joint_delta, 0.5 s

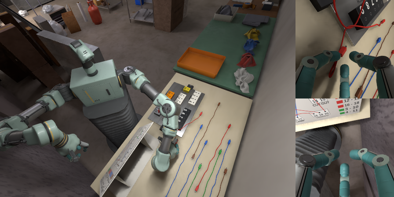R joints 114 31 -87 105 -109 124 -57, 436 -124 299, -1 0 -100, -1 -100 0, 23, tips 0 -20 147, 17 10 146, -17 9 146. L joints 93 29 -127 73 -134 134 120, 470 379 46, -48 58 -66, -42 51 75, 20, tips 0 18 147, 16 -9 147, -16 -9 146. Torso joints 339. Base. Camera 717 217 947, -59 8 -80, 27 96 -10

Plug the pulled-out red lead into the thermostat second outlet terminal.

R500500500499500500500501t500500500i500500500m500500500 L470528505518486472529499t500500500i500500500m500500500 B500500500
